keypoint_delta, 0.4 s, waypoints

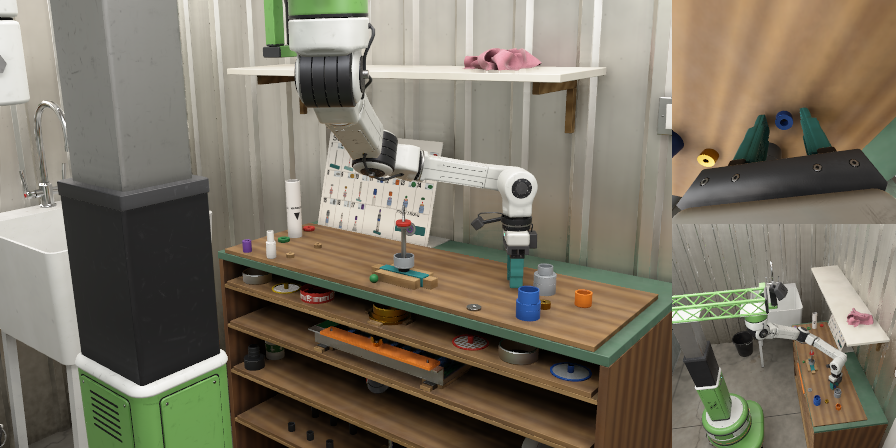R 401 577 1608, 0 100 -1, 12 1 99, 45. Base. Camera 607, -1 26 97, 100 3 0

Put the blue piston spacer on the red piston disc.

R500504499505500546495500458 B500500500
